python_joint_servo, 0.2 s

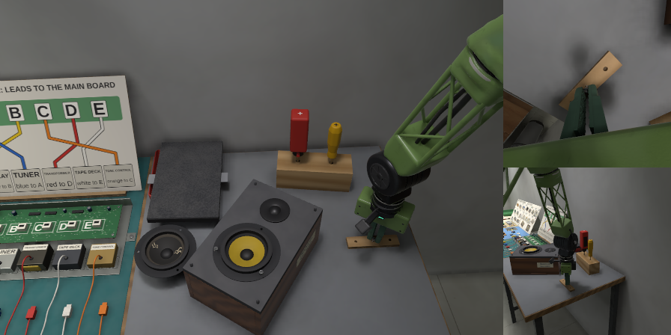R joints 10 36 125 1 19 59, 685 -112 9, 0 0 -100, 94 34 0, 8. Torso joints 565. Base. Camera 423 446 840, 55 -42 -72, -63 -78 -2
arm.servo_j([0.179, 0.634, 2.186, 0.014, 0.324, 1.029])
arm.gripper.move(0.008)
torso.move(0.565)
base.move(0.000, 0.000, 0.000)

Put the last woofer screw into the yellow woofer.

arm.servo_j([0.179, 0.623, 2.185, 0.014, 0.335, 1.029])
arm.gripper.move(0.000)
